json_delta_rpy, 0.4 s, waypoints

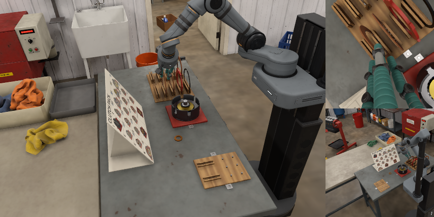R 540 -268 1035, -1 -50 -86, -100 0 0, 29. Base. Camera 771 960 1753, -13 -79 -60, -98 21 -6

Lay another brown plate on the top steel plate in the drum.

{"arm": {"position": {"x": 1.6, "y": -17.1, "z": -29.8}, "rotation": {"roll": 0.0, "pitch": -0.1, "yaw": 0.0}}, "base": {"forward": 0.0, "left": -0.2, "turn_left": 0.0}}
